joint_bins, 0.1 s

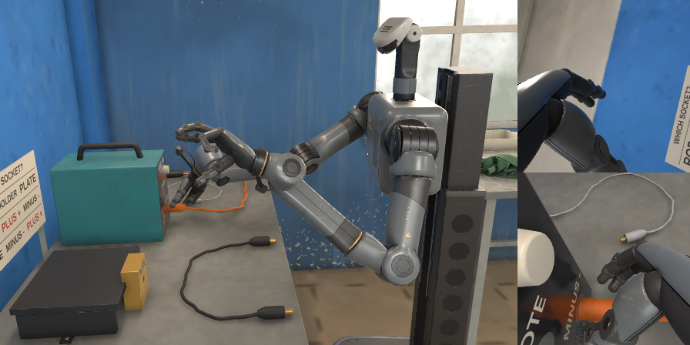R joints 56 0 -33 55 -3 -93 150, 740 -37 67, 60 24 -76, -5 -94 -33, 54, tips 17 11 124, 27 82 125, 6 82 125, -13 40 66. L joints 5 25 7 126 -14 -25 -5, 597 370 341, 87 47 -14, -39 49 -78, 96, tips 17 13 122, 29 -106 123, 6 -107 125, -13 -40 67. Torso joints 580. Base. Camera 384 1364 631, 6 -95 -31, -100 -6 -2

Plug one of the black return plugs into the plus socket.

128 128 128 128 128 128 128 144 128 128 128 128 128 128 128 128 128 128 128 128 128 123 122 127 141 113 138 255 128 128 128 128 128 128 128 128 128 128 128 128 128 128 128 128
